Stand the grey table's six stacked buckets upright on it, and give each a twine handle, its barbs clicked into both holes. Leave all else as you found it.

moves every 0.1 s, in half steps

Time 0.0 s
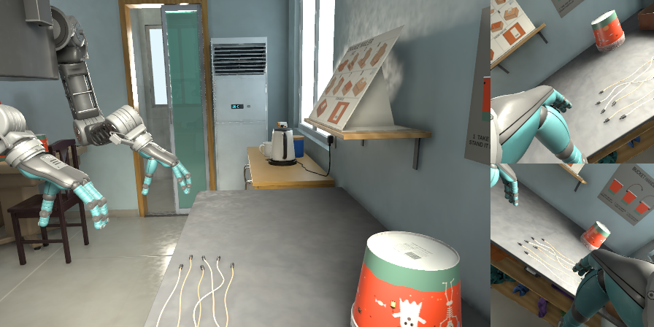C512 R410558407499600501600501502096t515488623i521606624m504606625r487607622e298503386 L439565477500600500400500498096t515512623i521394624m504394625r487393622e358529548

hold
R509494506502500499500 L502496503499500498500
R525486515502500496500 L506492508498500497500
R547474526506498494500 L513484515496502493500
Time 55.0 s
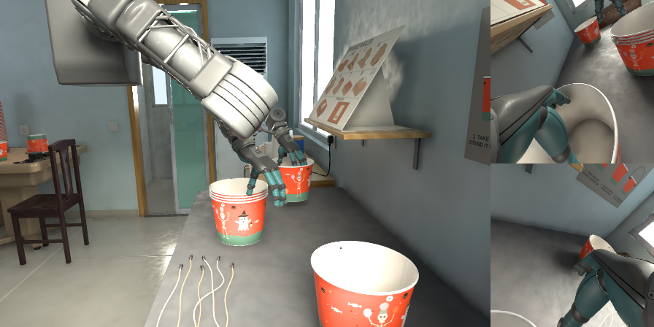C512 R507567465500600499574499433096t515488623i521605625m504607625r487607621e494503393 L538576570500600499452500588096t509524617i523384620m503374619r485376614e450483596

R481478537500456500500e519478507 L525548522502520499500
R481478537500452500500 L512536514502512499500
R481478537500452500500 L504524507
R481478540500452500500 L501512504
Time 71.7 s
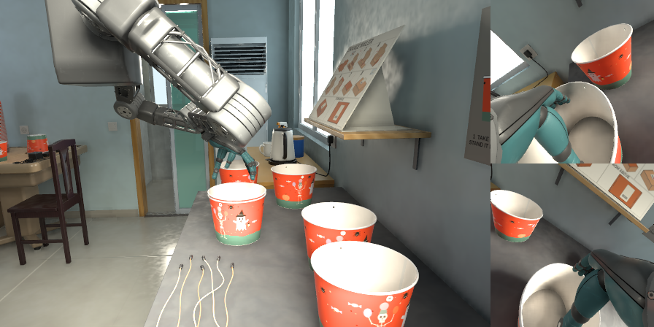C512 R485563502500600500600500498096t515487623i521606624m504607626r487607622e493510418 L488583597500600500407500463096t512522618i524382619m504373619r485375614e378508596

Lt496509494i500497499m501494497r500494496
Lm502494497
R500502500 Lt498507495i500499499m501495497r500496497
R500512500500502500500 Lt502503499i500501500m500499499r499499500
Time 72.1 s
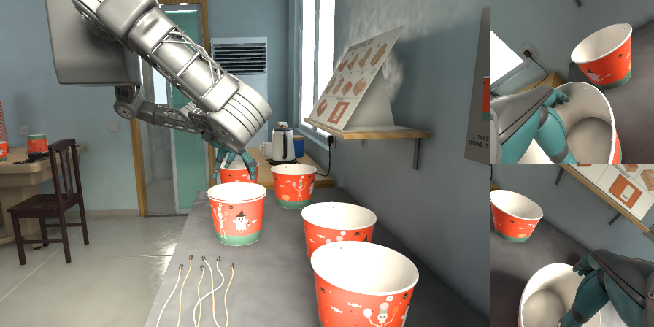C512 R485563502500600500600500498096t515487623i521606624m504607626r487607622e493510418 L488583597500600500407500463096t507522618i524380617m505373619r485374613e378508596

R502524499500506500500 Lt500500501i500502501m499500500r499501501
R503542501500510500500 Lt504500501i500503502
R504556499500512500500 Lt503500500i500503502
R504564499500514500500e481518508 Lt504499501i499503502m500505502r501504502
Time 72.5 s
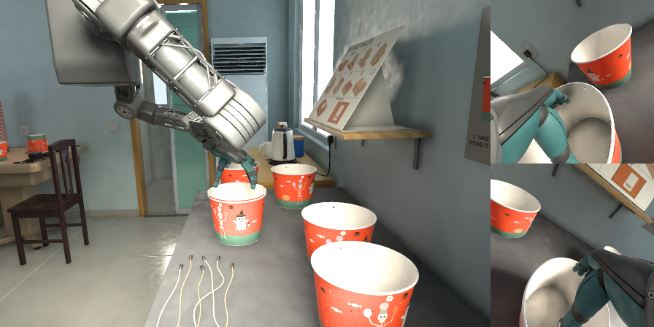C512 R486571502500600499600500491096t515487623i521606624m504607626r487607622e490513419 L488583597500600500407500463096t511521619i524383619m504372619r485374613e378508596

R504562499502514499500e482516510 Lt503497502i499503502m500508503r501507504
R502548499502510499500 Li499503502m500508503r501507504
R502530499500506500500 Lt502495502i499505502m500510503r501509504
R502514499 Lt501495502i499506503m500510503r502509504
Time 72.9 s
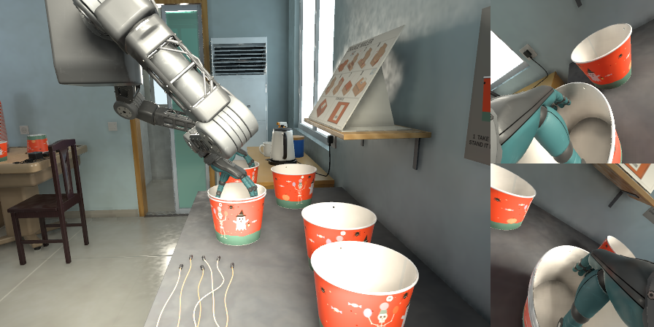C512 R486582501500600500599500483096t515487623i521606624m504607626r487607622e487516420 L488583597500600500407500463096t514518621i522389622m504382622r486383618e378508596

Lt501495502i499504502m500509503r501508503
Li499502501m500506502r501506502
Lt501498501m500504501
Rt500494498i501503499m500507499r499507498
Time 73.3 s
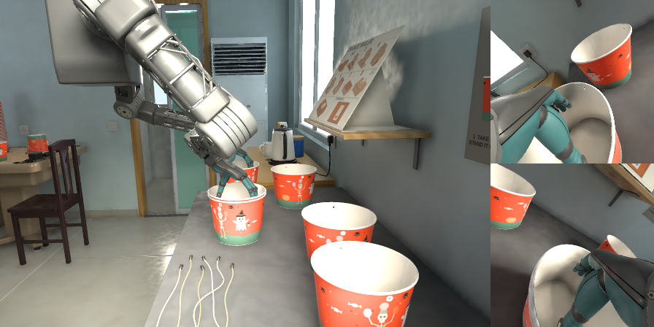C512 R486583501500600500599500483096t515487623i521606624m504607626r487607622e487516420 L488583597500600500407500463096t515513623i521394624m504392625r487392621e378508596

Rt499486494 Lm500502500r500501500
Ri501503499m500507498r498506498 Lm500501500
Rt499491496i501503499m500507498r499506497
Rt499495497m500507498r499506497
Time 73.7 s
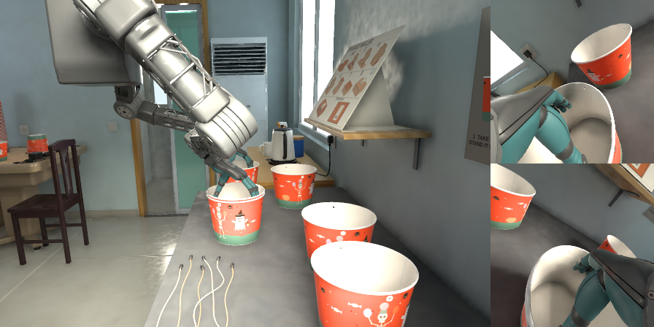C512 R486582501500600500599500483096t514477618i522610623m504616624r486615619e487516420 L488583597500600500407500463096t515513623i521394624m504393625r487393621e378508596

Ri501503499m500507498r499506497
Rt500495497i500503499m500507497r499506497
Rt500496498m500507497r499506497
Ri500503499m500507497
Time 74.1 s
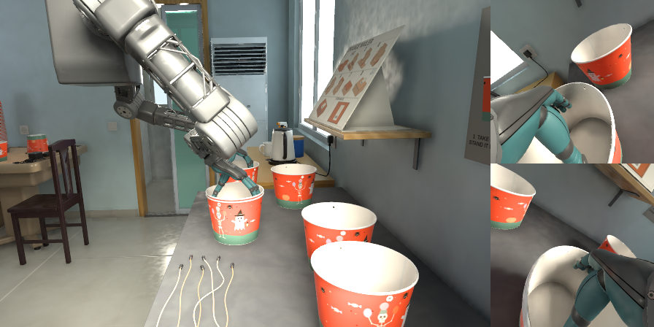C512 R486582502500600500599500483096t513474617i523613621m504623622r485620617e487516420 L488583597500600500407500463096t515513623i521394624m504393625r487393621e378508596

Rt500495497i500503499r500506497
Rt501494497i500503499m500506497r500506496
Rt503493497m500506497
Rt505493496i501503499r499506496
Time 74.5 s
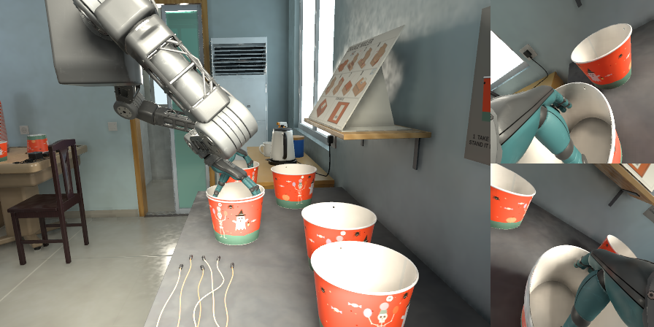C512 R486582502500600500599500483096t512476618i523616620m505625621r485623615e487516420 L488583597500600500407500463096t515513623i521394624m504393625r487393621e378508596

Rt504493497m500506497r499506496
hold
R500490500
R500474500 L500498500
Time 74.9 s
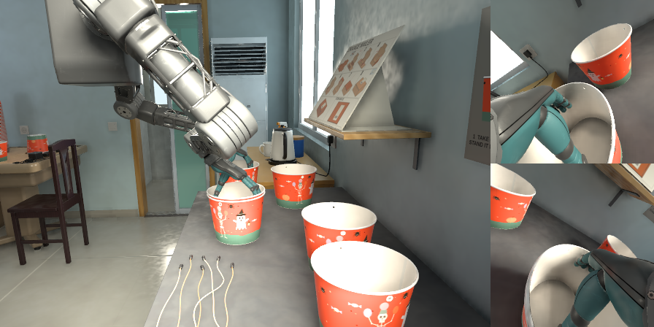C512 R486582501500600500599500483096t515478619i524618619m504627620r485624614e487516420 L488583597500600500407500463096t515513623i521394624m504393625r487393621e378508596

R501446502 L494482499
R501420502e522482500 L488460496500502500500
R498400501e527476504 L483442485500506500500
R498392501e531468510 L483436468500510500500
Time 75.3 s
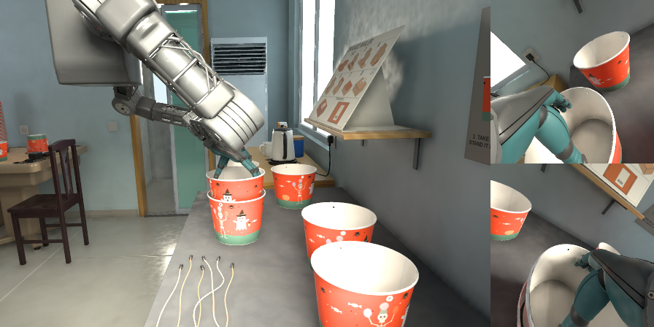C512 R486566502500600500599500483096t515479619i524618619m505628620r485625614e491513420 L486576595500600500406500465096t515513623i521394624m504393625r487393621e375503599

R498402501e562428528 L487456446500516500500
R498416501e581392542 L495480428500522500500
R507426500500498500500e570390535 L502492417498526501500
R521440503498492501500e546418510 L503496401498530501500
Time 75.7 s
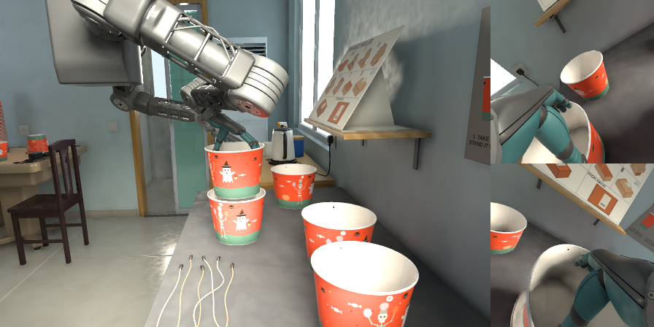C512 R487546502501600501599499484096t515479619i524618619m505628620r485625614e505494426 L484569581500600500402500479096t515513623i521394624m504393625r487393621e374501600

R544458509498482501500e529444485 L502502385500536500500
R575482514498468501500e525450462 L503502380500538500500
R602498518500458500500e523446448 L504500384500538500500
R614502522500454500500e518450444 L503498394498538501500
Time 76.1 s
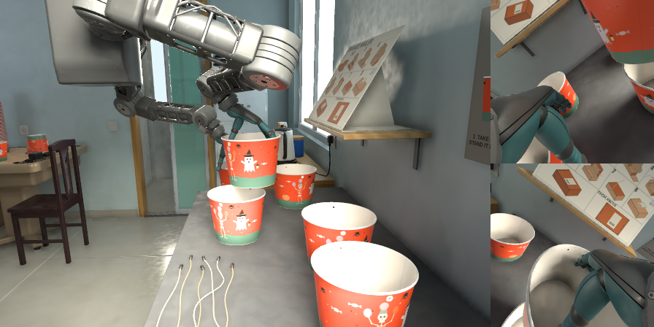C512 R499541504500600499600500501096t515479619i524618619m505628620r485625614e510482420 L484569559500600500400500503096t515513623i521394624m504393625r487393621e379507597

R614508522500452500500e511460449 L503496408498542501500
R606518520502452499500e505472458 L502492431500546500500
R591536516502452499500e501486466 L501490448500548500500
R566566511502454499500e496504476 L501490458498548501500
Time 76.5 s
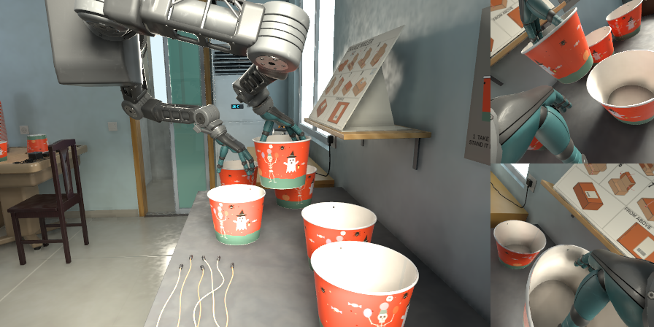C512 R524546509500600499592501540096t515479619i524618619m505628620r485625614e512475411 L485568539500600501408500540096t515513623i521394624m504393625r487393621e387509598

R545592506502454499500e493520486 L500490461498548501500
R531608503502454499500e491530497 L500490461498548501500
R530612501502454499500e492530506 L502490460498548501500
R537604504502454499500e495522521 L502490457498546501500
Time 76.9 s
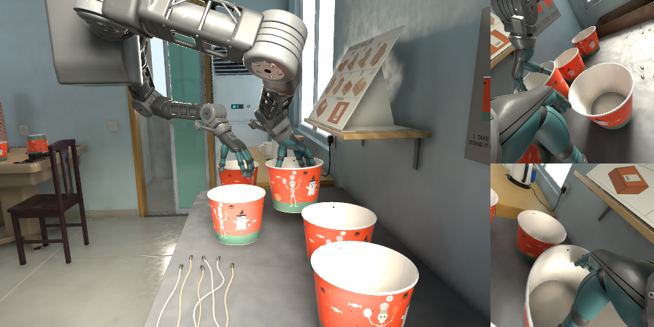C512 R532567510500600499573501569096t515479619i524618619m505628620r485625614e511480411 L485566531500600501429500570096t515513623i521394624m504393625r487393621e397507601

R545586506500456500500e499508534 L502490453498542501500
R551554507500464500500e505490543 L503494447500528500500
R553528507502472499500e509474549 L502498443500516500500
R551518507502476499500e510464561 L501498437500510500500
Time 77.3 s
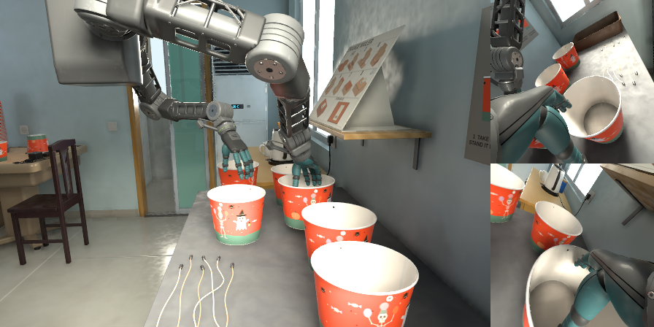C512 R542580511500600499551501586096t515478619i524618619m505628620r485625614e512478420 L485564519500600500446500584096t515513623i521394624m504393625r487393621e405511597

R543518507502482499500e504478555 L503498418
R533518506502490499500e497500538 L503500401
R517518500500496500500e494518516 L501500412
R506512501e495518503 L500500442
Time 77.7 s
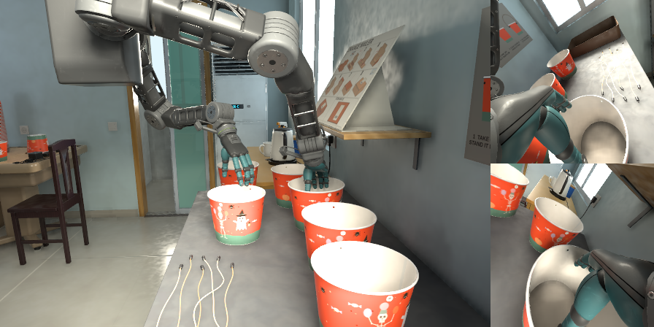C512 R550583512500600500543500590096t515478619i524618619m505628620r485625614e511477428 L486564502500600500448499586096t515513623i521394624m504393625r487393621e412519586

R499508503e496512498 L500500476
L502498492
hold
R500500500t503492495i500503498m499506496r498506496
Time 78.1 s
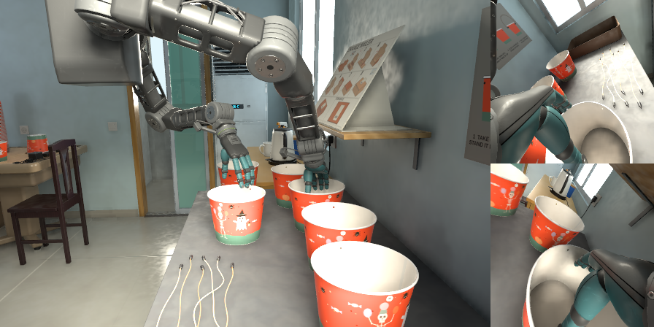C512 R550585512500600500543500590096t515478619i524618619m505628620r485625614e511478428 L486564497500600501448499585096t515513623i521394624m504393625r487393621e413521583

hold
Rt503493497i500502499m499505498r498504497 L498502501
Rt502496499i500499501m500501500r500501499 L498512501
Rt499499500m501499501r501499501 L498524501
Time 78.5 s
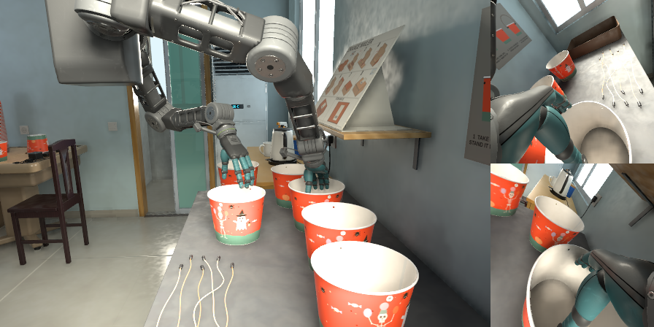C512 R550585512500600500543500590096t517479620i524621617m504628619r485625613e511478428 L486565497500600501448499585096t515513623i521394624m504393625r487393621e413521584

L497540502
L496554505
L494560506
Rm500499500r500499500 L494558506
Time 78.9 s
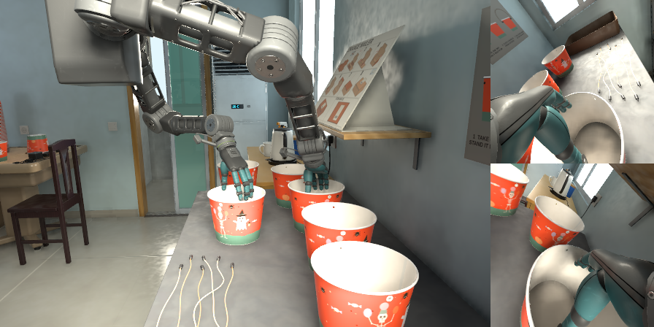C512 R550585512500600500543500590096t516479619i524619618m505628620r486625614e511478428 L485576498500600501448499585096t515513623i521394624m504393625r487393621e410522583

L495546503
L497530502
L498514501
Rt500501500m500498501r500499501 L500504500
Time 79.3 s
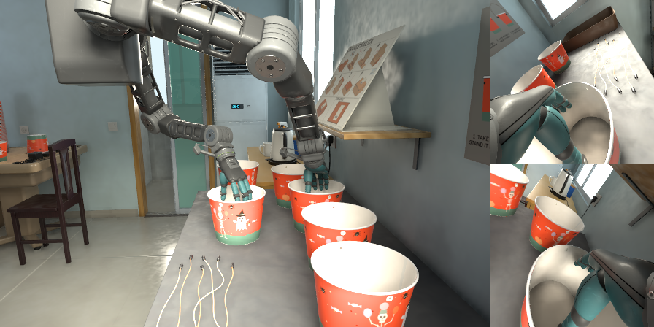C512 R550585512500600500543500590096t516478619i524619618m505627620r486624614e511478428 L484583499500600500448500585096t515513623i521394624m504393625r487393621e409523582

hold
Rt499505502i498495503m499490504r501492504
Rt499506503i498491504m499486504r501489505 Lt499506498i501496499m500493499r499493498
Rt500506503i498490505m500486504r501488505 Lt498514494i502497499
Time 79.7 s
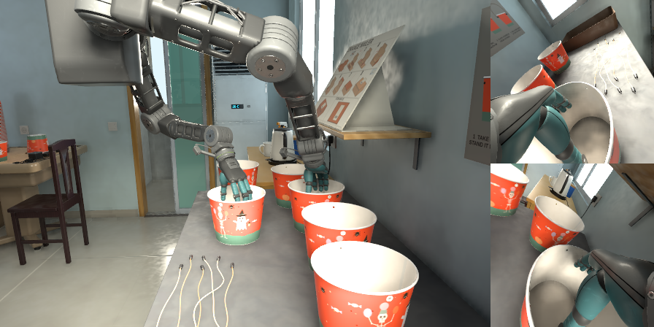C512 R550585512500600500543500590096t515483621i522614621m504617623r486616618e511478428 L484583499500600501448500585096t515514622i521393624m504392625r487391621e409523582

Rt500504502i499493503m500491502r501492503 Lt499513494i502497499m500493498r498494498
Rt500503501i499496502m500495501r501495502 Li501497499m500493498r499494497
Rm500497500 Lt500505497i500497499m500493498r499494497
Lt499505497i500497499m500493498r499494497
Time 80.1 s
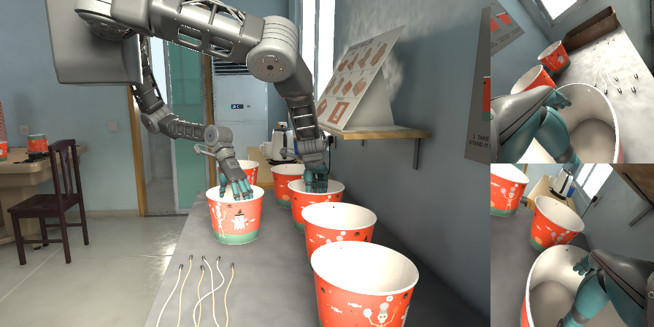C512 R550585512500600500543500590096t515487623i521607624m504608625r487608621e511478428 L484583499500600501448500585096t514527617i523389622m504382623r485382617e409523582

Ri500499500m500499500r500499500 Lt500504498i500497499m500493498r499494497
Lt500502499m500493497r500494497
Lt500504497i500497499m501493497r500494497
Lt501506496m501493497r500494496
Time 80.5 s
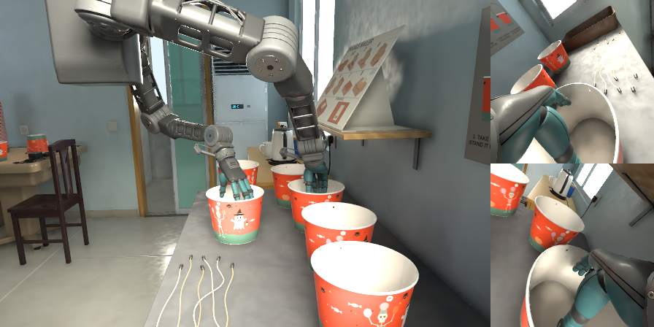C512 R550585512500600500543500590096t515488623i521606624m504607625r488607621e511478428 L484583499500600501448499585096t513526617i523387621m504376621r485378615e409523582

Lt502507496r499494496
Lt500507496i501497499m501494497
Lm500494497r497494496
Lt497507496i500497499
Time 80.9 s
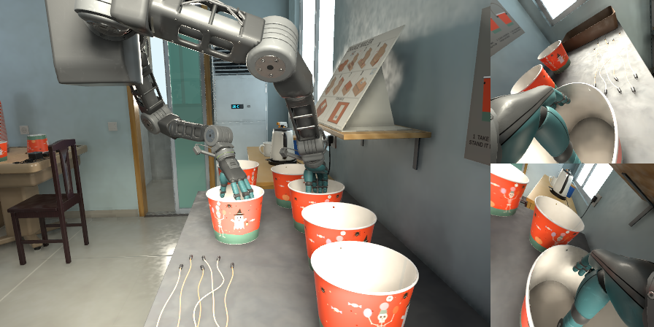C512 R550585512500600500543500590096t515488623i521606624m504607625r488607621e511478428 L484583499500600501448499585096t512525617i524384620m505375621r486377614e409523582

hold
hold
L500490500
L500478500
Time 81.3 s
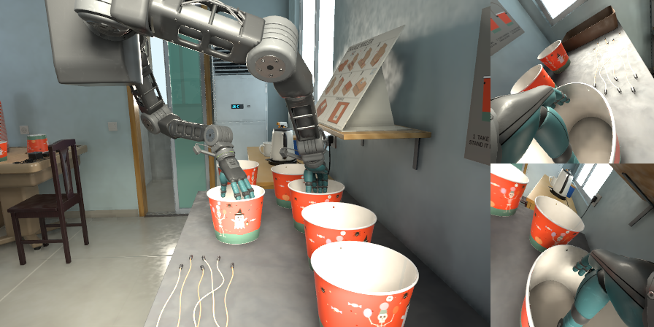C512 R550585512500600500543500590096t515488623i521606624m504607625r488607621e511478428 L484582499500600501448499585096t509523618i523382618m504373620r484375613e409523582

L498470508497492499500
L495470521497482499500
L489482534500470500500
L487496545500460500500
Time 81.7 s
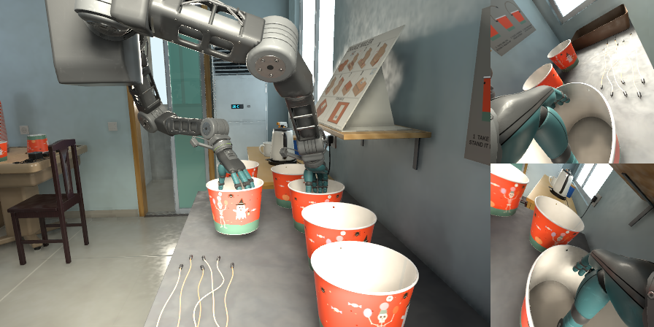C512 R550585512500600500543500590096t515488623i521606624m504607625r488607621e511478428 L483577503500600500437500578096t509523618i523382618m504373620r484375613e404521584

L483502550500454500500
L484502554502452499500
L484502554502452499500
L484502554500452500500
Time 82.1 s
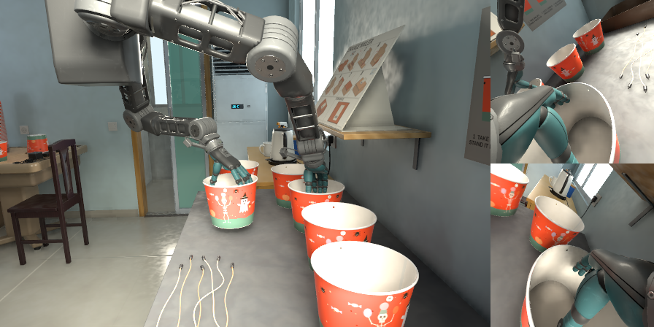C512 R550585512500600500543500590096t515488623i521606624m504607625r488607621e511478428 L480577515500600500414500551096t509523618i523382618m504373620r484375613e389520585

L483502553500452500500
L484502552502454499500
L484502552503452501500
L485502553501452502500
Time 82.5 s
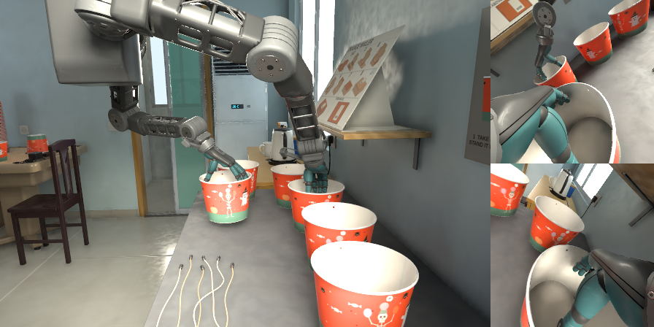C512 R550585512500600500543500590096t515488623i521606624m504607625r488607621e511478428 L477577525500600500402500522096t508523618i523382618m504373620r484375613e376520581

L483502553500452500500
L484502552502452499500
L485506546503456501500
L488512539503460501500
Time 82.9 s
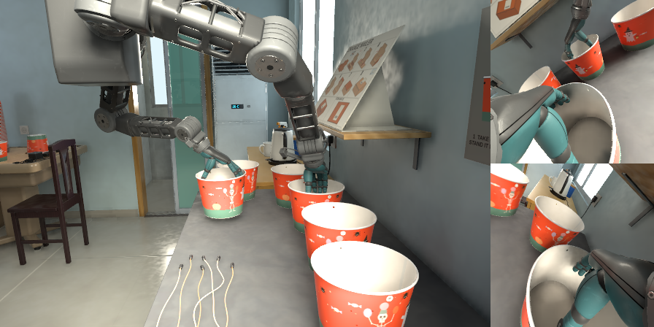C512 R550585512500600500543500590096t515488623i521606624m504607625r488607621e511478428 L473578537500600500402500481096t508523618i523382618m504373620r484375613e367520573

L494520526502472499500
L498524511500484500500
L501520504500492500500
L500514500
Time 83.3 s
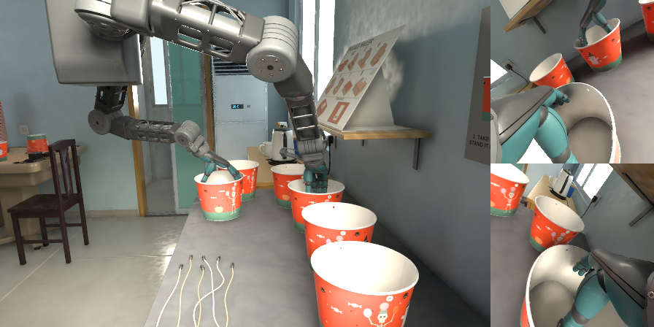C512 R550585512500600500543500590096t515488623i521606624m504607625r488607621e511478428 L472582541500600500406500467096t508523618i523382618m504373620r484375613e365521568

hold
hold
L497504499
hold
hold
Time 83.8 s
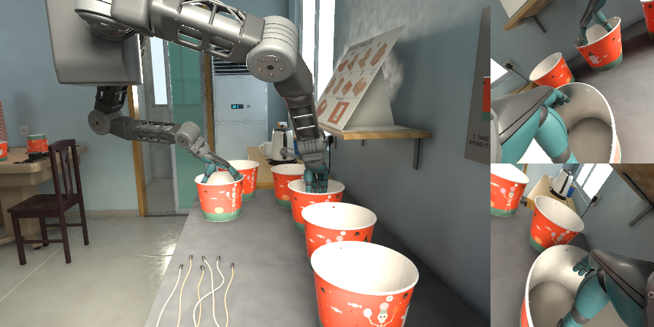C512 R550585512500600500543500590096t515488623i521606624m504607625r488607621e511478428 L472583541500600500406500466096t508524618i523382618m504374620r484375613e365522567

hold
hold
Ri499500500m500493500r500498501
Ri497500500m500467495r500478501
Ri495500500m501444473r501446486
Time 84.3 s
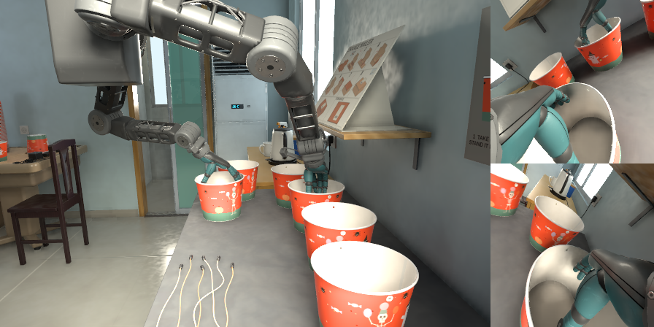C512 R550585512500600500543500590093t515488623i519606624m504584623r488592623e511478428 L472583541500600500406500466096t508524618i523382618m504374620r484375613e365522567

Ri495499500m502449457r502440460
Ri497499500m503473461r502460447
Rm501492479r502487461
Rm500498492
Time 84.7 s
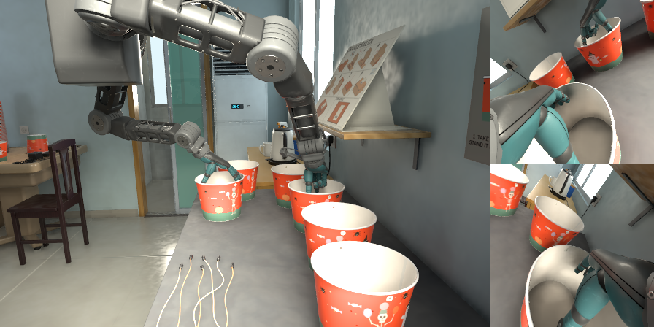C512 R550585512500600500543500590072t515488623i515605624m506544580r490540571e511478428 L472583541500600500406500466096t508524618i523382618m504374620r484375613e365522567

Rm500500494r500500495
Rm500500496r500500498
hold
Lt504507497i501497498m500496498r500496498
Lt504505497i499499499m500501500
Lt505500500i496504502m499530504r501519506
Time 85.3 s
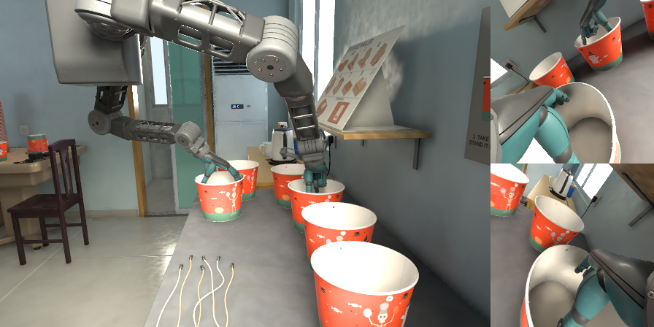C512 R550585512500600500543500590072t515488623i515606624m506543574r490540566e511478428 L472583541500600500406500466096t509523618i524380617m504373620r484375613e365522567

L499504498t505494503i493511505m501574483r503562499
Lt505488506i493511505m502575458r504579470
Lt503489505i496509504m501545456r504559451
Lt501494503i498505502r502523457
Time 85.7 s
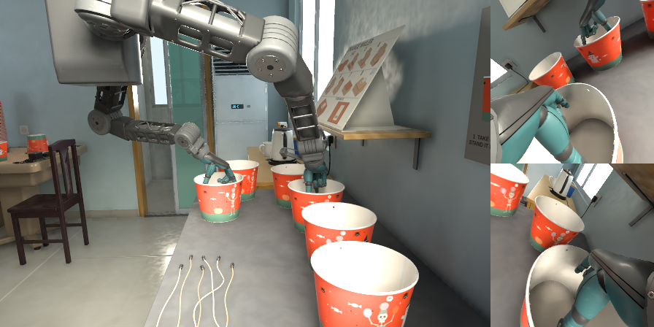C512 R550585512500600500543500590072t515488623i515606624m506543574r490540566e511478428 L472583541500600500406500467077t516515622i516391623m505454586r489456588e364522567

Lm501503493
Lm501501494r501500493
hold
Lr500500499
